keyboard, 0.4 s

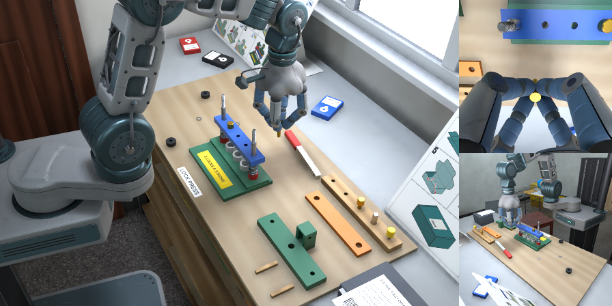R 102 677 884, 1 100 0, 30 0 96, 10, tips 0 -14 157, 14 0 158, 0 15 157, -16 0 157. Base. Camera 826, -1 66 75, 100 2 0

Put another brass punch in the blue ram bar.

> a77 r12 w6 x10
